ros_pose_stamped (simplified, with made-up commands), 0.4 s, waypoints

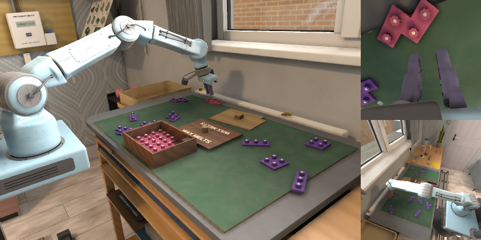R 792 61 71, 24 -3 -97, -14 -99 0, 17. Base. Camera 17 -918 431, 49 79 -37, 83 -55 -8
pose: {position: {x: 0.7915, y: 0.0607, z: 0.0711}, orientation: {x: 0.990, y: -0.069, z: 0.122, w: 0.009}}
gripper: {position: 0.0170}
base: {forward: 0.0000, left: 0.0000, turn_left: 0.000}

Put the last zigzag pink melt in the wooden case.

pose: {position: {x: 0.8133, y: 0.0740, z: 0.0470}, orientation: {x: 0.989, y: -0.072, z: 0.127, w: 0.010}}
base: {forward: 0.0000, left: 0.0004, turn_left: 0.000}
